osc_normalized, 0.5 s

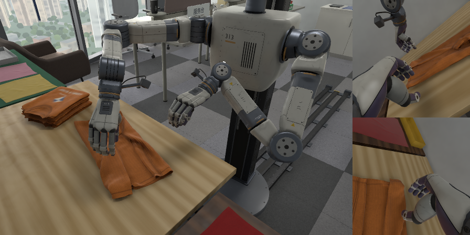R 646 -141 919, 4 -6 -100, 81 58 0, 47, tips 15 16 125, 21 77 125, 4 78 125, -12 78 122, -28 80 109. L 414 -71 907, 41 -11 -91, -88 23 -42, 44, tips 14 -17 124, 21 -76 125, 4 -76 125, -13 -77 122, -28 -78 109. Base. Camera 978 353 1387, -66 -51 -55, -61 79 0

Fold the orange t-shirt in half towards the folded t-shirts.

[0.199, 0.284, -0.086, -0.014, -0.011, 0.329, 0.02, 0.000, 0.000, 0.000, 0.000, 0.000, 0.000, 0.000, 0.000, 0.000, 0.000, 0.000, 0.000, 0.000, 0.000, 0.000, 0.000, 0.000, 0.000, 0.000, 0.000, 0.000, 0.09, 0.000, 0.000, 0.000, 0.000, 0.000, 0.000, 0.000, 0.000, 0.000, 0.000, 0.000, 0.000, 0.000, 0.000, 0.000, 0.000, 0.000, 0.000]
